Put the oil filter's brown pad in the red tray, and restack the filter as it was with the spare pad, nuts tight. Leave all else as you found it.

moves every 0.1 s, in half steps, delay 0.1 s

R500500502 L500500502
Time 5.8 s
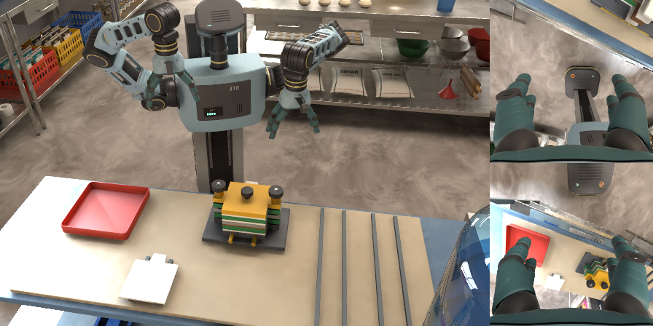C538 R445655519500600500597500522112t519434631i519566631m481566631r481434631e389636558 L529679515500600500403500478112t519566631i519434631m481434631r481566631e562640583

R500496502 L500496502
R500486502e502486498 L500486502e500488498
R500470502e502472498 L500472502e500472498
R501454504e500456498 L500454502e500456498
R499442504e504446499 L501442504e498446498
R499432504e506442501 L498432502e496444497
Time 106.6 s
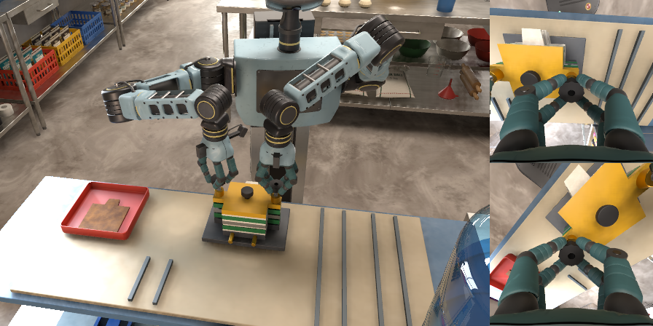C538 R478684464500600500563500422012t519486630i519514630m481515630r481485630e415650502 L515684458500600500599500488013t519514629i519486630m481486630r481514630e575608501

R502512502 L502514502i501526486m501526486r501473485
R503512504i501478489m501479490r501522489 L503514504i501526486m501526486r501473485
R503512504 L503514504i501526486m501526486r501472485
Li501527486m501526486r501472485
R500504502 Li501527486m501526486r501472485
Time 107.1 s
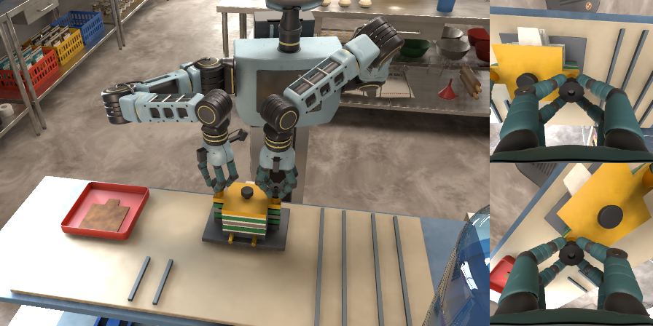C538 R479687464500600500563500422012t519486630i519514630m481515630r481485630e415651502 L515687458500600500599500488013t519514629i519486630m481486630r481514630e575608500

Li501527486m501526486r501472485
Li501527486m501526486r501472485
Li501527486m501526486r501472485
Li501527486m501526486r501472485
R502502502500526500500 L502502502500528500500i501526486m501526486r501472485
R502504502500574500500 L500504502500574500500i501526486m501526486r501472485
R502504502500620500500 L502504502500620500500i501527486m501526486r501472485
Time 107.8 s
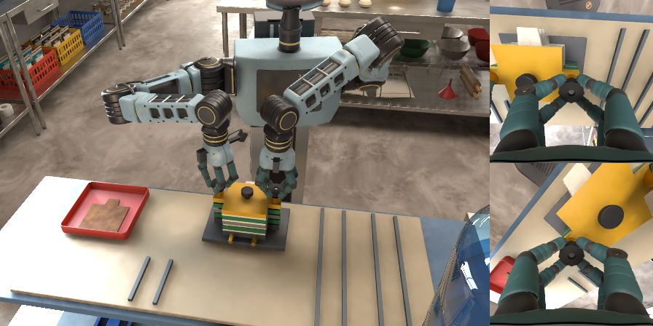C538 R479688464500600500561499421012t519486630i519514630m481515630r481486630e415651502 L515688458500600500599500485013t519514629i519486630m481486630r481514630e575609500

R500504502502648500500e500490502 L502504502500646500500i502527486m501526486r501472485
R500504502502658500500 L502504502500658500500i502527486m502526486r501472485
R500502502502660500500 L502504502500660500500i502527486m502526486r501472485
R500504502500660500500 L500504502500662500500i502527485m502526485r501472484
R500504502500660500500 L500504502500662500500i502527485m502526485r502472484
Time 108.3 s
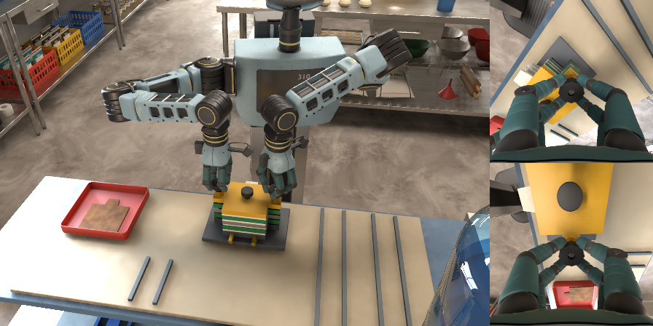C538 R479688464500600500472500404012t519486630i519514630m481515630r481486630e415650503 L515688458500600500547500412013t519514629i519486630m481486630r481514630e580614495

R500504502500662500500 L500504502500662500500i502527485m502526485r502472484e515532480
R500504502500662500500i501477488m501479490r501522489 L502504502500662500500i502527485m502526485r502472484
R500502502500662500500 L500504502500660500500t499484493i502527485m502527485r502471484
R500502502500662500500e502492500 L500504502500660500500i502527485m502527485r502471484
R500502502500662500500 L500504502500660500500i502527485m502527485r502471484
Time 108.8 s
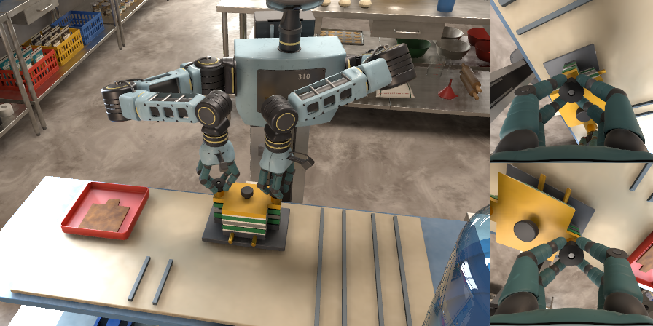C538 R479688464500600500401500484012t519486630i519514630m481515630r481485630e415649503 L515688458500600500440500420013t519514629i519486630m481486629r481514630e583621491

R500504502500662500500 L502504502500662500500i502527485m502527485r502472484
R500504502500660500500 L500504502500662500500i502527485m502527485r502472484
R502502502500660500500 L500504502500662500500i502527485m502527485r502472484e509528489
R502502502500660500500t500513495i501477488m501478489r501523488 L500504502500662500500i502527485m502527485r502472484
R502502502500662500500e500494500 L500504502500662502500i502527485m502527485r502472484
